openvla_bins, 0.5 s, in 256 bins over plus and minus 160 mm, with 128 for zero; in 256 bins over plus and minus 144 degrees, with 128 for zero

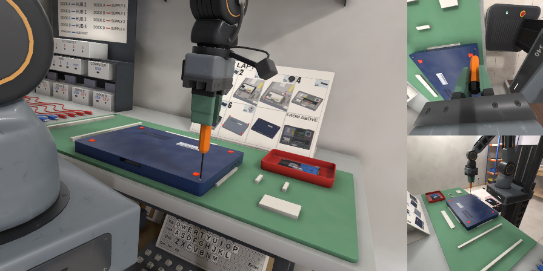R 3 -35 485, -11 96 27, -42 20 -89, 18. Base. Camera 257, 12 -96 -27

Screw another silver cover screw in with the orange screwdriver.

132 128 130 122 183 144 23 128 128 128
